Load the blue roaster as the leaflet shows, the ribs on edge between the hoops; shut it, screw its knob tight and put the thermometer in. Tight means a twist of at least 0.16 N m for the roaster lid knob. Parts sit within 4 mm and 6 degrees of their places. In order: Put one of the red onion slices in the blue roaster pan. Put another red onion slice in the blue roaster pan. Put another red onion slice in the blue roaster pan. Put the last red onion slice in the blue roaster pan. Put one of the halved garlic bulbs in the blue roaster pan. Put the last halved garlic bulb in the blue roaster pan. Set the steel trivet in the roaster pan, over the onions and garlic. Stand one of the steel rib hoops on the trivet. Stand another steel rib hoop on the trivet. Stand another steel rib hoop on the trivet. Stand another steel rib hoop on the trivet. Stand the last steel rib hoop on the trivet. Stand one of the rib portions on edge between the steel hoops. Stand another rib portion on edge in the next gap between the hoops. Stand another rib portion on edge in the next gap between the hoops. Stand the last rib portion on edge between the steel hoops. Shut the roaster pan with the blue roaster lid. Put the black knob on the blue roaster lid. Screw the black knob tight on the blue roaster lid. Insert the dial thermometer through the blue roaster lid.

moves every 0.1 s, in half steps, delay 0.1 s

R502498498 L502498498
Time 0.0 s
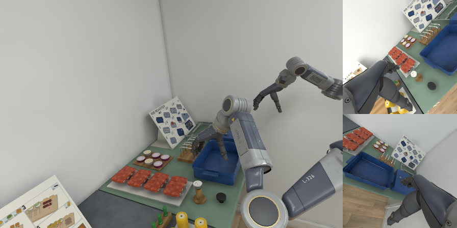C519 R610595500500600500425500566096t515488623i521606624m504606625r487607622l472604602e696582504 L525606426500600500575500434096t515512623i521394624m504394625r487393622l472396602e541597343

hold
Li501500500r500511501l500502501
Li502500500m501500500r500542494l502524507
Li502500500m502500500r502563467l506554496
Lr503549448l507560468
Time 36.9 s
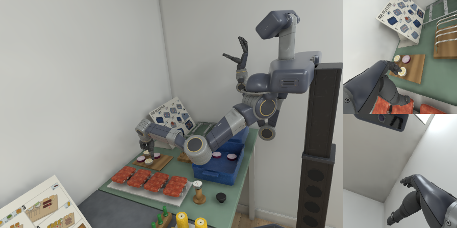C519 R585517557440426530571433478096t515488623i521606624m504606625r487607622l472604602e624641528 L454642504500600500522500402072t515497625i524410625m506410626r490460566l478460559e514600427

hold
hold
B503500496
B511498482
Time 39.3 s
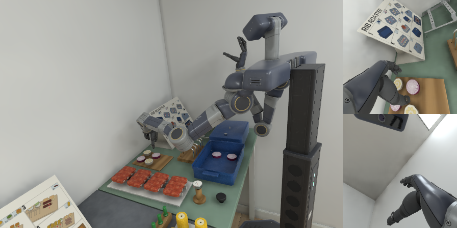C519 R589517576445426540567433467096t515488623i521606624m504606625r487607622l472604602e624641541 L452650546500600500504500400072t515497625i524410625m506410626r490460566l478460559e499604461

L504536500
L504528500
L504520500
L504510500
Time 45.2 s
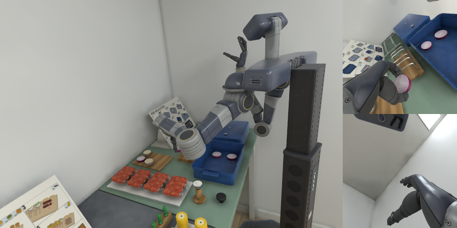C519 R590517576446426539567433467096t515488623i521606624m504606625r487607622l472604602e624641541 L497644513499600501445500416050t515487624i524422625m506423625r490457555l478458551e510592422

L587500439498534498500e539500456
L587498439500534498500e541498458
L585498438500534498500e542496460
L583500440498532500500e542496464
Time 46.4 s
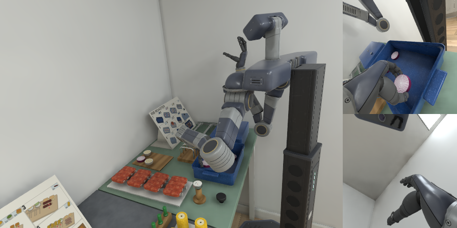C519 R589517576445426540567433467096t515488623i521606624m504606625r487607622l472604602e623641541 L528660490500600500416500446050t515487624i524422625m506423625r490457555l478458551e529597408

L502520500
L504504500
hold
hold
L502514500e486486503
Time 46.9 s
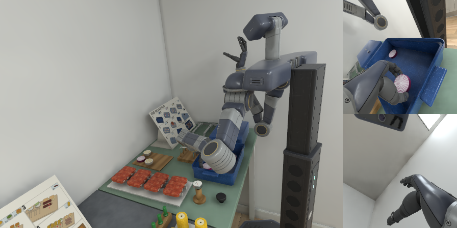C519 R589517576445426539567433467096t515488623i521606624m504606625r487607622l472604602e624641541 L528662490500600500416500446050t515487624i524422625m506423625r490457555l478458551e529598409

L500528500e477480506
L500532498e485494509
L502528498
L504516500
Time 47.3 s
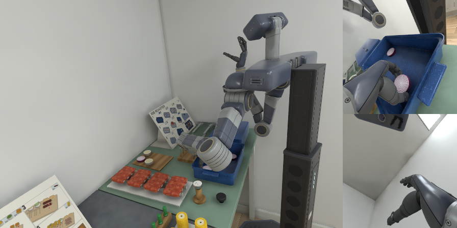C519 R589517576445426540566433467096t515488623i521606624m504606625r487607622l472604602e623641541 L527668490500600500416500446050t515487624i524422625m506423625r490457555l478458551e526597410

hold
hold
hold
Lt500489499i500506500m500506499
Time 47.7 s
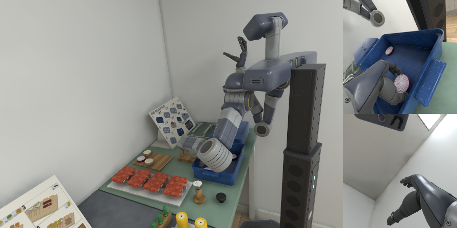C519 R590517576445426539567433467096t515488623i521606624m504606625r487607622l472604602e623641541 L527670490500600500416500446050t515487624i524422625m506423625r490457555l478458551e527597410

Lt500496500i500502500m500502500
Lt500501500i500499500m500499500
Lt500502500i500498500m500498500
Lt500503500i500497500m500497500
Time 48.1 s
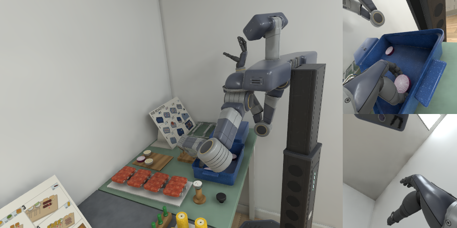C519 R589517576445426539567433467096t515488623i521606624m504606625r487607622l472604602e623641541 L527670490500600500416500446055t515490624i524420625m506420625r490457555l478458551e527597410

Lt500504500i500496500m500496500
Lt500508500i500491500m500490500r500502504l500502504
Lt500505500i500492500r500501503l500501503
Lr500502506l501502506
Ll500500503
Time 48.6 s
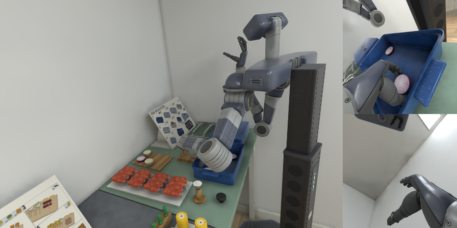C519 R589517576445426540567433467096t515488623i521606624m504606625r487607622l472604602e623641541 L527670490500600500416500446070t515496624i524412626m506411626r490458559l478459554e527597410

Ll500500503
Lr500500502l500500502
Lr500500502
Lr500500502
L502496500r500500502l501500501
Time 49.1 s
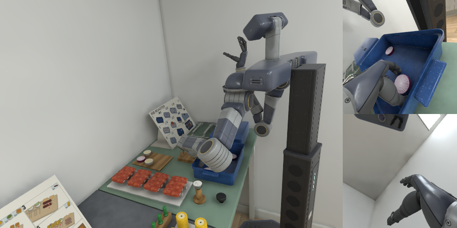C519 R589517576445426539567433467096t515488623i521606624m504606625r487607622l472604602e623641541 L527670490500600500416500446071t515497624i524411625m506410625r490460564l478460558e527597410

L502478498r500500502
L502460498
L502452500l500501501
L502448500
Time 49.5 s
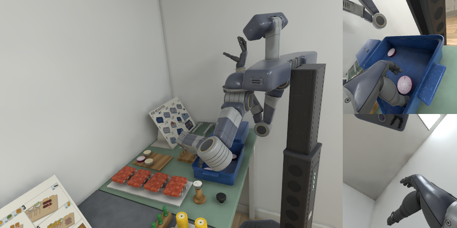C519 R589517576445426539567433467096t515488623i521606624m504606625r487607622l472604602e623641541 L527662490500600500416500446071t515497624i524411625m506410625r490460566l479461559e526594409

L502446502
L498446502500498500500
L489448505500494500500e490474497
L481452512500490500500
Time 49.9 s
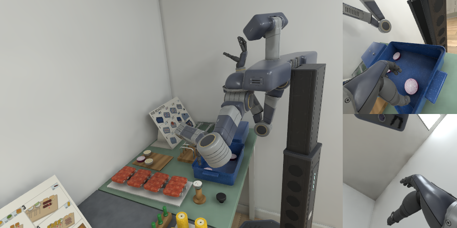C519 R590517576445426539567433467096t515488623i521606624m504606625r487607622l472604602e623641541 L526650491500600500417500444071t515497624i524411625m506410625r490460566l479461560e525589407

L466462519500484500500
L453474525500478500500
L440486532500472500500
L430494535500468500500e474502521
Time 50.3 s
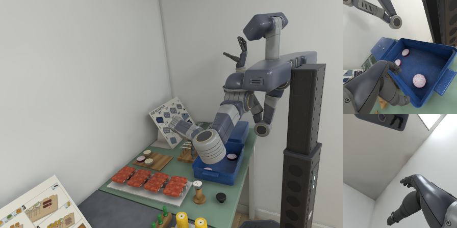C519 R589517576445426540567433467096t515488623i521606624m504606625r487607622l472604602e623641541 L515644496500600500427500432071t515497624i524411625m506410625r490460566l479461560e521588410

L426498539500464500500e469496525
L423500540500462502500e469500529
L421500542500462502500e471502527
L421498542500464502500e471502529
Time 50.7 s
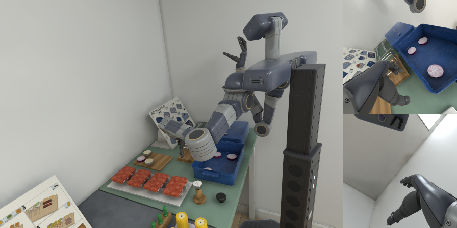C519 R589517576445426540567433467096t515488623i521606624m504606625r487607622l472604602e624641541 L497644505501600500449500414071t515497624i524411625m506410625r490460566l479461560e514588416

L421498540500464502500e471500531
L419498540502462502500e470498533
L419498540502462502500e470496535
L421498540500462502500e470494537
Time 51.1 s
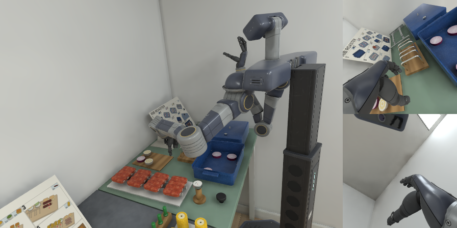C519 R589517576445426540566433467096t515488623i521606624m504606625r487607622l472604602e624641541 L479644515501600500476500403071t515497624i524411625m506410625r490460566l479461560e507587424

L421498540500462502500e470494541
L421500542500464502500e472492541
L421500542502464502500e471490545
L421498540500462502500e471488549
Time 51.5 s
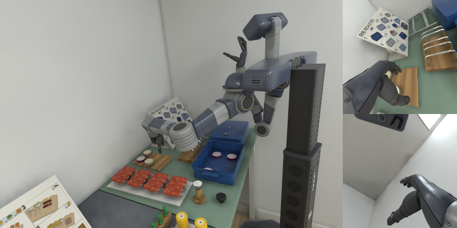C519 R589517576445426540566433467096t515488623i521606624m504606625r487607622l472604602e624641541 L460644524501600500504500400071t515497624i524411625m506410625r490460566l479461560e500585434

L421498540500462502500e472488553
L421498540500462502500e474488558
L426498539500464502500e476488562
L430500537500468502500e479490564
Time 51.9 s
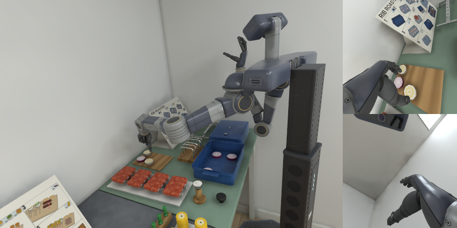C519 R589517576445426540566433467096t515488623i521606624m504606625r487607622l472604602e623641541 L443644533501600500533500406071t515497624i524411625m506410625r490460566l479461560e495583447

L438514532500472504500
L449530527500474504500
L462542520500480502500
L472544513500486502500
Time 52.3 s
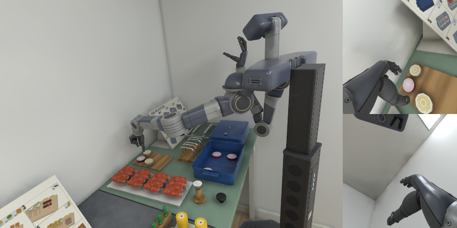C519 R589517576445426540566433467096t515488623i521606624m504606625r487607622l472604602e624641541 L430650540501600500550500414071t515497624i524411625m506410625r490460566l479461560e492585459

L487540507
L498532502500498502500
L502518498
hold
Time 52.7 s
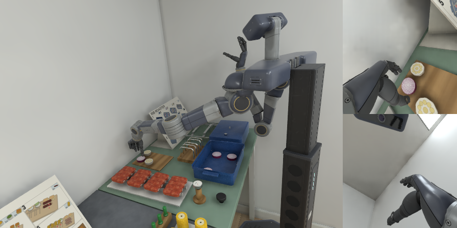C519 R589517576445426540567433467096t515488623i521606624m504606625r487607622l472604602e624641541 L428658541500600500553500415071t515497624i524411625m506410625r490460566l479461560e493589463

L504498500
hold
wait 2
L504514500
L504528500
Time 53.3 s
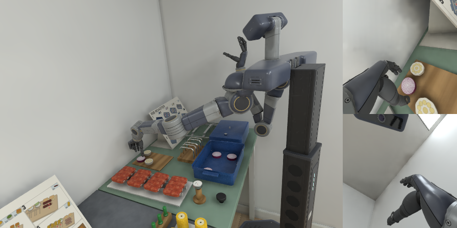C519 R589517576445426539567433467096t515488623i521606624m504606625r487607622l472604602e624641541 L428658541500600500553500415071t515497624i524411625m506410625r490460566l479461560e493590464

L504534498e505514513
L504534498
L504532500
L504524502
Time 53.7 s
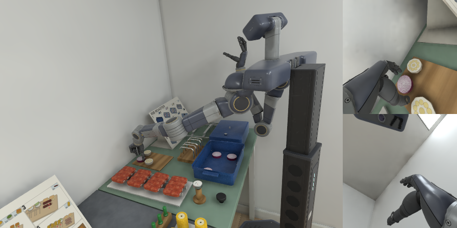C519 R589517576445426540566433467096t515488623i521606624m504606625r487607622l472604602e624641541 L428666541500600500553500415071t515497624i524411625m506410625r490460566l479461560e494594467

L502512498
hold
hold
hold
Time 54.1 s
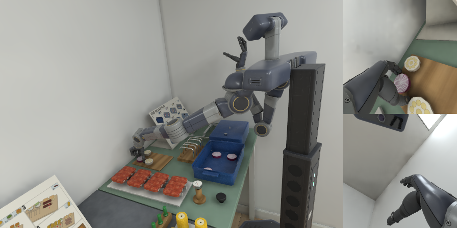C519 R589517576445426539567433467096t515488623i521606624m504606625r487607622l472604602e624641541 L428669541500600500553500415071t515497624i524411625m506410625r490460566l479461560e495595467

hold
hold
L504496500
hold
L504496500
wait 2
Lt500495500i500504500m500504500
Lt500494500i500505500m500505500
Lm500505500
Lt500495500i500505500m500505500
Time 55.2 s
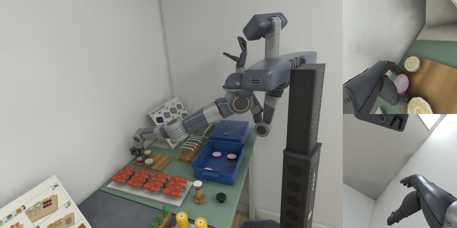C519 R589517576445426539567433467096t515488623i521606624m504606625r487607622l472604602e624641541 L428669541500600500553500415063t515492624i524415625m506414625r490460566l479461560e495595467

Lt500495500i500505500m500505500
Lt500495500i500505500m500505500
Lt500496500i500505500m500505500
Lt500501500i500501500m501500500
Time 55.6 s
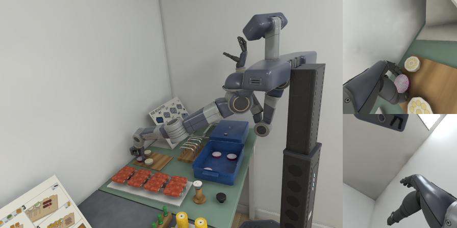C519 R589517576445426539567433467096t515488623i521606624m504606625r487607622l472604602e624641541 L428669541500600500553500415053t515488624i524421626m506420626r490460566l479461560e495595467

Lt500495500i499502500m500502499r500500499l500500499
Lt500488499i499504500m500504499r500500497l501500498
L504494500t501484498i499506499m500507498l501500497
L504478500r500500497
L504460498t501485498i500508499m500509498r500500497l501500497
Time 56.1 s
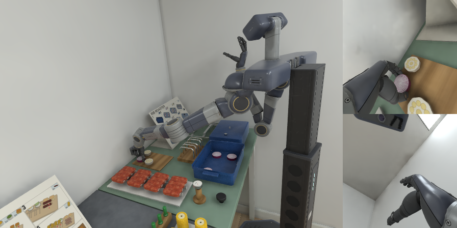C519 R589517576445426540567433467096t515488623i521606624m504606625r487607622l472604602e624641541 L428667541500600500553500415050t515486624i523421625m506420625r490460563l479461557e495594467

L509448495500502500500r500500497
L515444491500506500500r500500497l500500498
L526444487500510500500r500500497l500500498e494468463
L534444483500514500500
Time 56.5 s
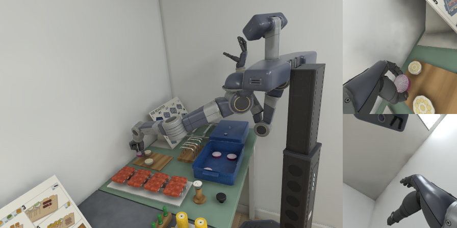C519 R589517576445426539567433467096t515488623i521606624m504606625r487607622l472604602e624641541 L431656539499600500549500413050t515486624i524422625m507421625r490460559l479461554e493587459

L544444480500518500500r500499498l500499498
L548450479500520500500
L534470485500512498500
L513488495r499499499l500499499
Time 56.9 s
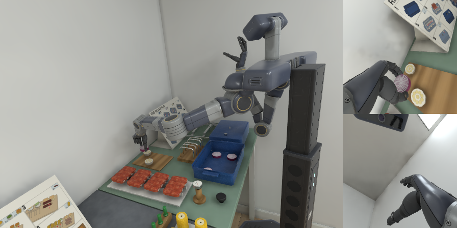C519 R590517576446426539567433467096t515488623i521606624m504606625r487607622l472604602e623641541 L439646535499600500539500408050t515486624i524422625m507421625r491459558l479460552e494583449

hold
hold
Lm499508499r500499499l500499499
hold
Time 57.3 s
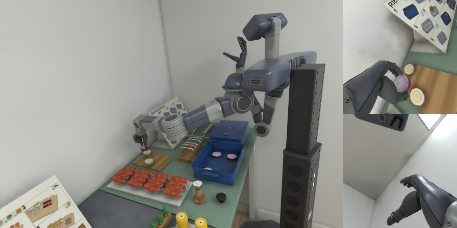C519 R589517576445426540566433467096t515488623i521606624m504606625r487607622l472604602e623641541 L439646535500600500539500408050t515486624i524422625m506421625r490458557l478459551e494583449

L519494492500506500500
L542488480500518500500e509496469
L562486468500526500500e515498453
L574492461500532500500e522506446
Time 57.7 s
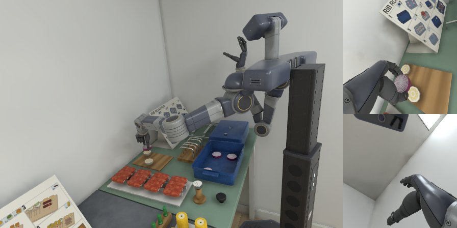C519 R589517576446426539567433467096t515488623i521606624m504606625r487607622l472604602e624641541 L447644531500600500528500404049t515486624i524422625m506421625r490458556l478458551e496583443

L583498460500536500500e526512446
L587498459500536500500e527514449
L589500457500538498500e529512451
L589500457500538498500
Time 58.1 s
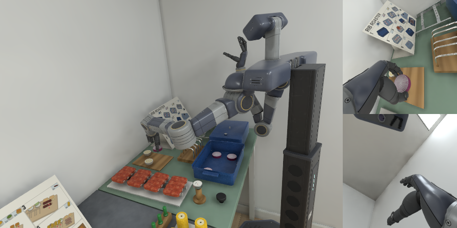C519 R589517576445426539567433467096t515488623i521606624m504606625r487607622l472604602e623641541 L465644522499600500500500400049t515486624i524422625m506421625r490458556l478458551e502585430

L589498457500538498500
L589498457498538500500e530506461
L589500457498538500500e530502463
L589500457500538498500e532504465
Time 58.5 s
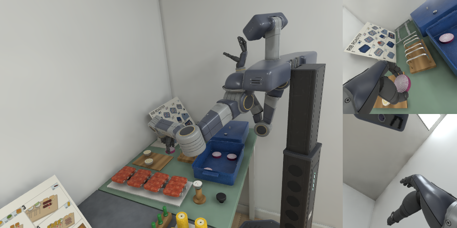C519 R590517576445426539567433467096t515488623i521606624m504606625r487607622l472604602e623641541 L484644512499600500471500404049t515486624i524422625m506421625r490458556l478458551e510587420

L589500457500538498500e531504469
L589498457498538498500e531504469
L589498457498538498500e529500473
L587500457498538498500e529496473
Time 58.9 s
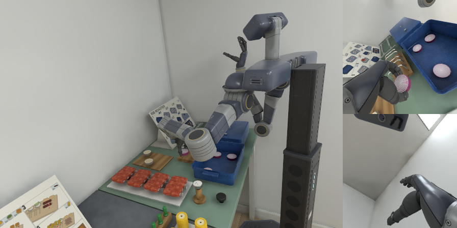C519 R589517576445426539567433467096t515488623i521606624m504606625r487607622l472604602e624641541 L503644503500600500445500416049t515486624i524422625m506421625r490458556l478458551e518588413

L587500455500538500500e531496475
L589500455500538500500e531494475
L589498457498538498500e526492479
L587498457498538498500e526492481
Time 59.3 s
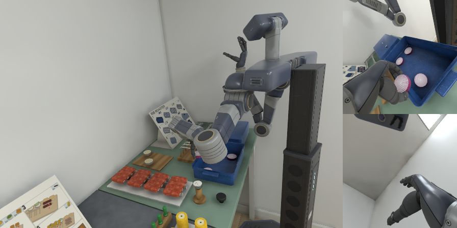C519 R590517576445426539567433467096t515488623i521606624m504606625r487607622l472604602e623641541 L523644493500600500423500436049t515486624i524422625m506421625r490458556l478458551e525586407

L587500457500538500500e528490481
L587500459500538500500e518472482
L580500462500534500500e501442488
L568506467498530500500e484432496
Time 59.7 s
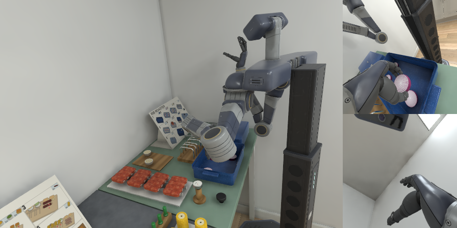C519 R590517576446426539567433467096t515488623i521606624m504606625r487607622l472604602e623641541 L541644483499600501408500460049t515486624i524422625m506421625r490458556l478458551e529579403

L551520475498522498500e477448506
L528534487500510498500e479472510
L511546495e472486519
L504556498e474508519
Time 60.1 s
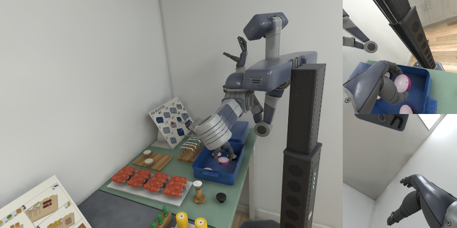C519 R589517576445426540566433467096t515488623i521606624m504606625r487607622l472604602e623641541 L548652480500600500405500470049t515486624i524422625m506421625r490458556l478458551e523571405

L502554498500500500500e485522510
L502544500
L502528500
hold
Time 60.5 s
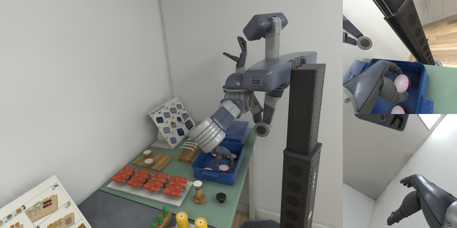C519 R589517576445426539567433467096t515488623i521606624m504606625r487607622l472604602e623641541 L548662480500600500405500470049t515486624i524422625m506421625r490458556l478458551e521577407

hold
hold
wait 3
L502502498
hold
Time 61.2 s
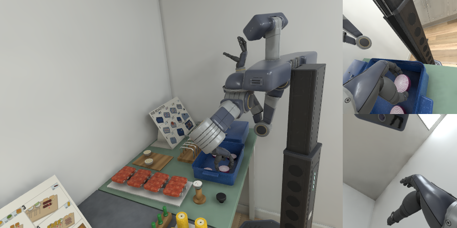C519 R589517576445426540567433467096t515488623i521606624m504606625r487607622l472604602e623641541 L548662480500600500405500470049t515486624i524422625m506421625r490458556l478458551e521577407

hold
hold
L502514500
L502528500
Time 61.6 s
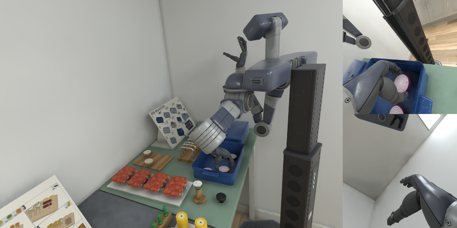C519 R589517576445426540567433467096t515488623i521606624m504606625r487607622l472604602e623641541 L547664480500600500405500470049t515486624i524422625m506421625r490458556l478458551e521578408

L502532500
L502528498
L502516498
hold
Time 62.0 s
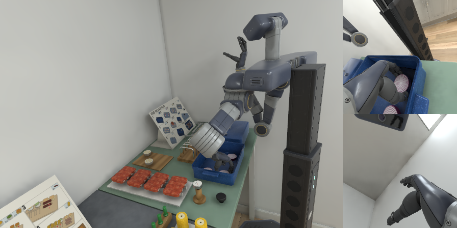C519 R589517576445426540567433467096t515488623i521606624m504606625r487607622l472604602e623641541 L547670479500600500405500470049t515486624i524422625m506421625r490458556l478458551e521582409

hold
Lt501489499i499506500m500506499r500499500
Lt500496500i500502500m500502500r500499500
Lt500501500i500499500m500499500r500501500
Lt500502500i500498500m500498500r500501500
Lt500503500i500497500m500497500
Lt500504500i500496500m500496500
Lt500508500i500491500m500491500r500500503l500501504
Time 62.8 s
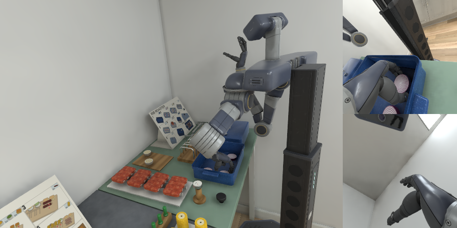C519 R589517576445426540567433467096t515488623i521606624m504606625r487607622l472604602e623641541 L547670479500600500405500470057t515490624i524418626m506417626r490458556l478458551e521582409

Lm500493500r500501504l500501503
Lr500501507l501502505
Ll500500503
Lr500501504l500499503
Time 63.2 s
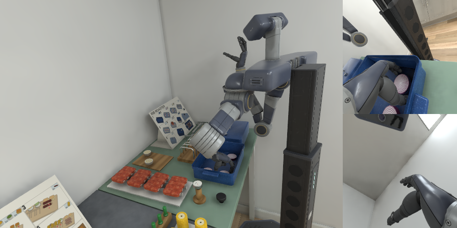C519 R590517576445426539567433467096t515488623i521606624m504606625r487607622l472604602e623641541 L547670479500600500405500470071t515496624i524410626m506410626r490459563l478460556e521582409

Lr500500502l500500502
Lr500500502
hold
L502496500l501500501
L502480500
L504460498l500500501
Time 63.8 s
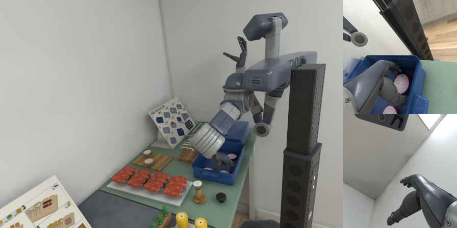C519 R589517576445426540567433467096t515488623i521606624m504606625r487607622l472604602e623641541 L547669480500600500405500470071t515497624i524410626m506410626r490460566l479460558e521581408

L504450498l500501501
L502448500
L500448500
L498448502e503464494
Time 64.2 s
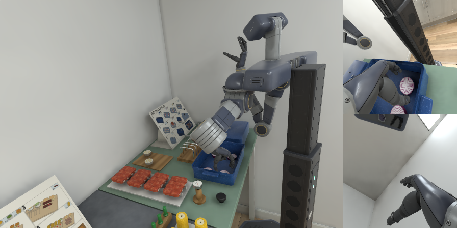C519 R590517576446426539567433467096t515488623i521606624m504606625r487607622l472604602e623641541 L547658479500600500405500470071t515497624i524410626m506410626r490460566l479461560e522574406

L491450505500496500500e502464496
L481454510500492500500
L466462517500486500500
L449470525500480500500
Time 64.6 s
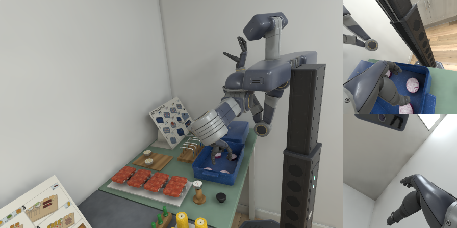C519 R590517576446426540567433467096t515488623i521606624m504606625r487607622l472604602e623641541 L543647481500600500406500466071t515497624i524410626m506410626r490460566l479461560e523567405

L432484531500476500500
L420496538500470500500e476506520
L411500541500466500500e472506521
L407500543500466502500e472508521
